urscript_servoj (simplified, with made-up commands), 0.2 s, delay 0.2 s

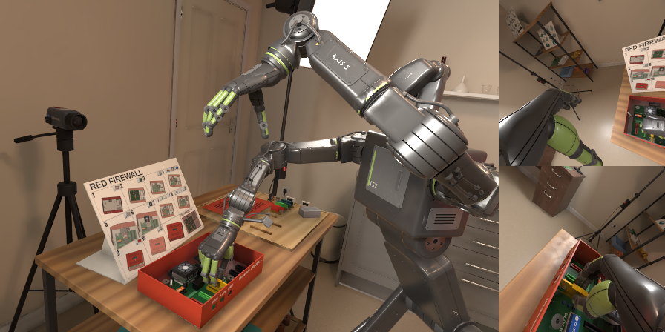R joints 79 21 -102 78 66 -34 26, 572 8 57, 4 5 -100, 72 70 6, 15, tips 15 32 124, 24 62 125, 7 62 125, -10 41 59, -22 40 54. L joints 111 23 -69 72 71 -99 45, 578 121 478, 0 0 -100, -100 0 0, 96, tips 15 12 123, 21 -106 124, 4 -106 125, -13 -107 122, -28 -104 102. Torso joints 441. Base. Camera 708 723 568, -25 -93 -25, -97 23 11
right: servoj([1.3786, 0.3635, -1.7780, 1.3573, 1.1524, -0.5955, 0.4497])
right: rq_move(215)
right: set_thumb([0.015, 0.032, 0.124])
right: set_index([0.024, 0.062, 0.125])
right: set_middle([0.007, 0.062, 0.125])
right: set_ring([-0.010, 0.041, 0.059])
right: set_little([-0.022, 0.040, 0.054])
left: servoj([1.9388, 0.4051, -1.2101, 1.2578, 1.2466, -1.7202, 0.7814])
left: rq_move(0)
left: set_thumb([0.015, 0.012, 0.123])
left: set_index([0.021, -0.106, 0.124])
left: set_middle([0.004, -0.106, 0.125])
left: set_ring([-0.013, -0.107, 0.122])
left: set_little([-0.028, -0.104, 0.102])
set_torso([0.441])
set_base([0.000, 0.000, 0.0000])

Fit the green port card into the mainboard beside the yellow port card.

right: servoj([1.4509, 0.3823, -1.7728, 1.4095, 1.2033, -0.6418, 0.4541])
right: rq_move(212)
right: set_ring([-0.010, 0.039, 0.063])
right: set_little([-0.021, 0.039, 0.059])
left: servoj([1.9380, 0.4058, -1.2102, 1.2598, 1.2464, -1.7201, 0.7827])
set_base([0.000, 0.000, -0.0002])
